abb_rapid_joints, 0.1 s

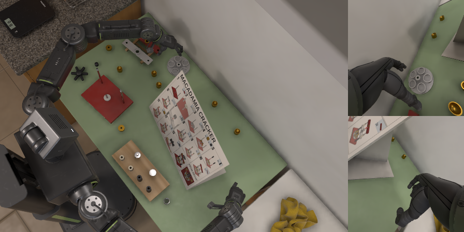R joints 78 76 -84 84 105 -50 -29, 544 -429 81, 0 1 -100, 87 50 1, 36, tips 12 6 94, 13 73 95, 5 36 62, -8 34 55, -17 33 50. L joints 92 44 -96 68 100 -50 -5, 666 239 118, -3 -6 -100, -88 47 0, 81, tips 13 11 103, 20 -89 104, 5 -90 105, -8 -33 56, -18 -33 50. Torso joints 647. Base. Camera 208 -412 1550, 21 25 -94, 85 -53 4
T_ROB_R: MoveAbsJ [78.2,75.9,-83.9,84.2,104.7,-50.1,-28.6], vmax, fine, tool0;
T_ROB_R: g_MoveTo 36.1;
T_ROB_R: Set_thumb [12.4,5.9,93.8];
T_ROB_R: Set_index [12.7,72.8,95.1];
T_ROB_R: Set_middle [5.0,36.4,62.1];
T_ROB_R: Set_ring [-8.3,34.3,55.3];
T_ROB_R: Set_little [-17.5,33.3,50.2];
T_ROB_L: MoveAbsJ [92.0,43.7,-95.9,68.3,99.8,-49.5,-5.2], vmax, fine, tool0;
T_ROB_L: g_MoveTo 80.6;
T_ROB_L: Set_thumb [12.7,10.6,103.2];
T_ROB_L: Set_index [19.9,-88.9,104.3];
T_ROB_L: Set_middle [5.3,-89.5,105.2];
T_ROB_L: Set_ring [-8.5,-33.4,55.9];
T_ROB_L: Set_little [-17.9,-32.5,49.9];
Set_torso [646.5];
Set_base [0.0,0.0,0.0];

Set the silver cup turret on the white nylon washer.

T_ROB_R: MoveAbsJ [78.1,75.9,-84.0,84.2,104.8,-50.0,-28.6], vmax, fine, tool0;
T_ROB_R: Set_thumb [12.7,5.9,94.4];
T_ROB_R: Set_middle [5.0,36.4,62.2];
T_ROB_R: Set_little [-17.2,33.3,50.3];
T_ROB_L: MoveAbsJ [93.5,39.5,-98.1,66.1,98.1,-48.9,-5.0], vmax, fine, tool0;
T_ROB_L: Set_thumb [12.6,10.4,103.3];
T_ROB_L: Set_middle [4.8,-89.5,105.3];
T_ROB_L: Set_ring [-8.6,-33.5,55.7];
T_ROB_L: Set_little [-17.2,-32.5,50.3];
Set_torso [647.5];
Set_base [0.0,0.1,0.0];
